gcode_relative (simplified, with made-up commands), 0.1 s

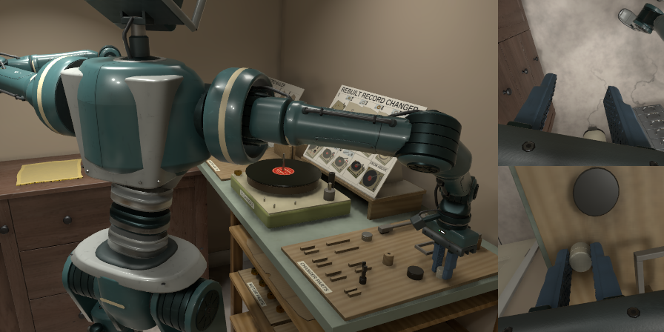R 288 -616 28, 0 0 -100, 68 73 0, 21. L 309 330 252, 0 0 -100, -92 -39 0, 50. Base. Camera -644 -537 583, 86 38 -35, 41 -91 1

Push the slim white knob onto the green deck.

T1 G91 G1 X0.0 Y0.0 Z11.9 A0.0 B0.0 C0.0 S0.0
